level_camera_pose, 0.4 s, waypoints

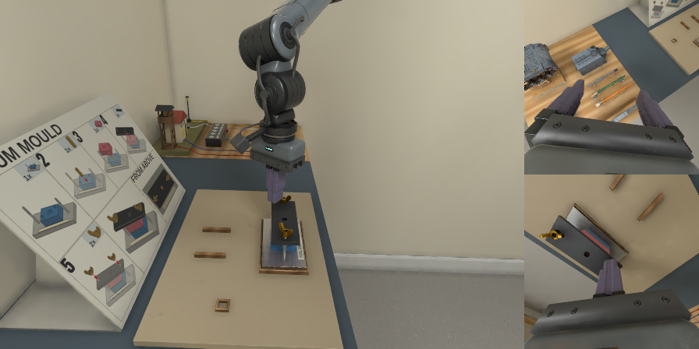R 33 327 556, 0 100 0, -77 0 63, 0. L 36 184 -83, -56 74 37, 66 14 74, 94. Base. Camera 432, 1 45 89, 100 -2 0
R508582389500600500423500563000 L509546229444574537566514574094 B500500500

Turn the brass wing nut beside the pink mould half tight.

R512582398500600500423500563000
